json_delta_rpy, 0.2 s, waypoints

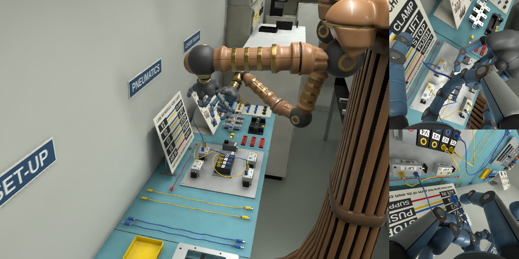R 573 -299 283, 30 69 -66, 32 58 75, 0, tips 0 29 136, 29 0 179, 0 -23 91, -30 0 179. L 625 -272 365, 0 -53 -85, -27 -82 51, 0, tips 0 6 163, 116 0 177, 0 -8 162, -127 0 172. Base. Camera 252 1447 1071, 22 -87 -44, -97 -26 2

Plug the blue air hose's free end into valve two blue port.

{"right": {"position": {"x": 13.6, "y": 23.5, "z": -14.8}, "rotation": {"roll": -0.3, "pitch": 0.3, "yaw": -0.1}, "thumb": {"thumb_x": 0.0, "thumb_y": 8.2, "thumb_z": -17.7}, "index": {"index_x": 0.5, "index_y": 0.6, "index_z": 0.2}, "middle": {"middle_x": 0.0, "middle_y": 1.0, "middle_z": 13.0}, "ring": {"ring_x": 0.3, "ring_y": -0.1, "ring_z": -0.1}}, "left": {"position": {"x": -0.9, "y": -0.2, "z": 0.5}, "thumb": {"thumb_x": 0.0, "thumb_y": -18.9, "thumb_z": -18.6}, "index": {"index_x": 0.3, "index_y": 0.0, "index_z": 0.3}, "middle": {"middle_x": 0.0, "middle_y": 28.4, "middle_z": -29.3}, "ring": {"ring_x": -1.0, "ring_y": 0.0, "ring_z": -1.3}}, "base": {"forward": 0.2, "left": 0.1, "turn_left": 0.0}}
